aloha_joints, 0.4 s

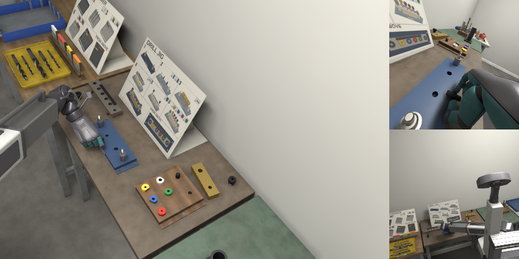R joints -54 73 197 -36 -91 145, 516 429 14, 27 5 -96, 18 -98 0, 4, tips 17 30 103, 18 65 104, 7 33 79, -8 30 71, -17 31 63. Torso joints 704. Base. Camera 361 -523 1093, 36 59 -72, 89 -44 9
[-0.946, 1.269, 0.197, -0.628, -1.589, 2.523, 0.05, 0.017, 0.030, 0.103, 0.018, 0.065, 0.104, 0.007, 0.033, 0.079, -0.008, 0.030, 0.071, -0.017, 0.031, 0.063, 0.704, 0.000, 0.000, 0.000]

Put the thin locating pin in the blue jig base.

[-0.946, 1.281, 0.194, -0.628, -1.599, 2.517, 0.09, 0.017, 0.028, 0.104, 0.017, 0.068, 0.105, 0.007, 0.036, 0.086, -0.009, 0.032, 0.078, -0.017, 0.032, 0.070, 0.704, 0.000, 0.000, 0.000]
